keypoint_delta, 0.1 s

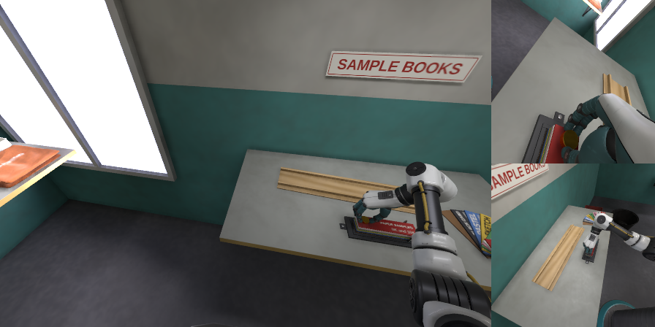R 424 595 399, 1 100 -1, -92 1 40, 19, tips 13 31 124, 24 64 125, 7 65 126, -9 40 61, -21 40 55. Base. Camera 662, 0 64 76, 100 0 0

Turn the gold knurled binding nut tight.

R501500499479500499518500504t506531487i497484495m499483493r500500498l500500499 B500500500
